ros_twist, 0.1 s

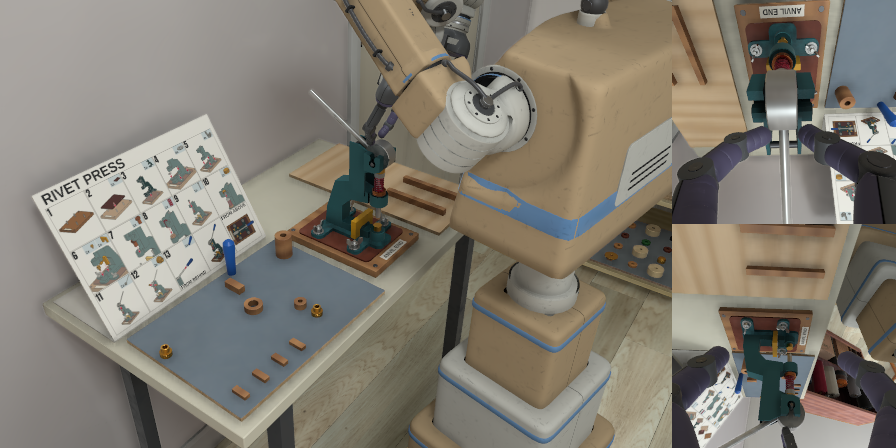R 416 -163 261, -8 45 -89, -99 -17 0, 89, tips 0 -53 146, 0 53 146. L 362 73 271, 32 4 -94, -17 99 -1, 21, tips 0 20 145, 0 -18 145. Base. Camera -429 935 853, 60 -57 -56, -69 -72 0

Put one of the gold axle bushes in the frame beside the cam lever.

right_twist: {linear: {x: 0.000, y: 0.000, z: 0.000}, angular: {x: 0.00, y: 0.00, z: 0.00}}
right_gripper: {position: 0.090}
right_thumb: {thumb_x: 0.000, thumb_y: 0.000, thumb_z: 0.000}
right_index: {index_x: 0.000, index_y: 0.000, index_z: 0.000}
left_twist: {linear: {x: 0.014, y: 0.091, z: 0.028}, angular: {x: 0.00, y: -0.01, z: -0.17}}
left_gripper: {position: 0.012}
left_thumb: {thumb_x: 0.000, thumb_y: 0.164, thumb_z: 0.064}
left_index: {index_x: 0.000, index_y: -0.246, index_z: 0.099}
cmd_vel: {linear: {x: 0.000, y: 0.000}, angular: {z: 0.00}}
